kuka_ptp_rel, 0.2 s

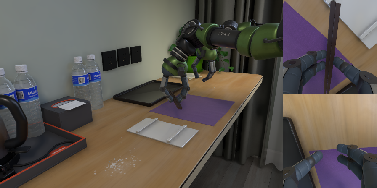R joints -10 -15 109 -14 -46 -160, 470 -176 837, 18 1 -98, -98 7 -18, 25, tips 0 -22 145, 12 21 147, -12 21 147. L joints -24 -5 100 -36 -77 -115, 453 121 821, -1 0 -100, 78 62 -1, 9, tips 0 13 145, 12 -13 147, -12 -13 147. Torso joints 688. Base. Camera 96 793 1077, 58 -76 -30, -80 -59 -4

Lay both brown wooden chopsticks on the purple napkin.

R: GRIP(25.9)
L: PTP_REL {A1 -2.60, A2 2.03, A3 -3.11, A4 3.45, A5 6.74, A6 -8.55}
L: GRIP(0.0)
